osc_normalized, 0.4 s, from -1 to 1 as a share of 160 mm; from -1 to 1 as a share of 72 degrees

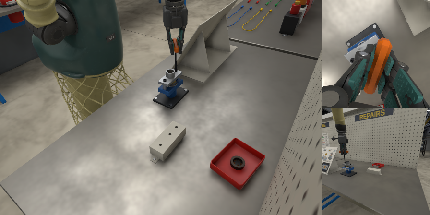R 606 -36 1078, 0 1 -100, 77 64 1, 16. Base. Camera 1014 -677 1458, -46 58 -67, 82 57 -6

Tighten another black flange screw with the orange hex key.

[-0.005, 0.008, 0.005, -0.005, -0.004, -0.667, 1.00, 0.000, 0.000, 0.000]
